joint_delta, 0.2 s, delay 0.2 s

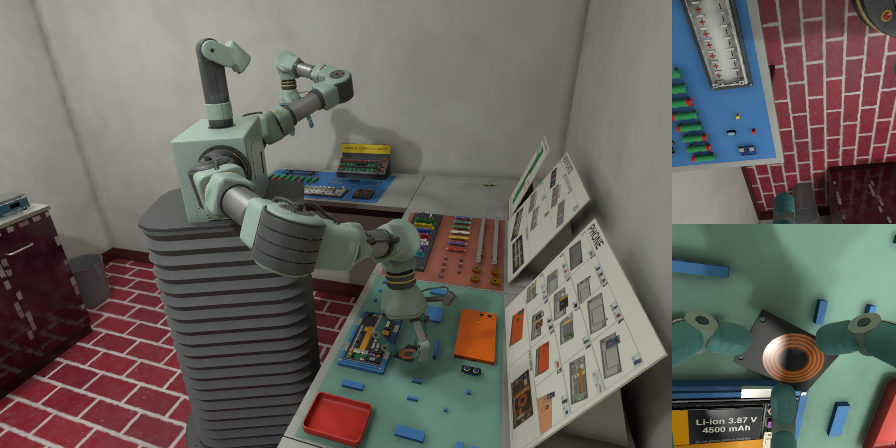R joints 98 65 -121 115 -136 89 -18, 428 -416 844, 9 -23 -97, -70 -70 11, 46, tips 0 -31 134, 27 15 135, -27 15 134. L joints 109 24 63 108 22 128 86, 164 588 1123, 0 0 -100, 0 -100 0, 142, tips 0 82 147, 71 -41 147, -71 -41 147. Torso joints 351. Base. Camera 281 -1075 1450, 2 91 -42, 100 -4 -6

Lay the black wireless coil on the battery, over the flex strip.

R540530445599501435141485t500502500i497499499m503499500 B500500500
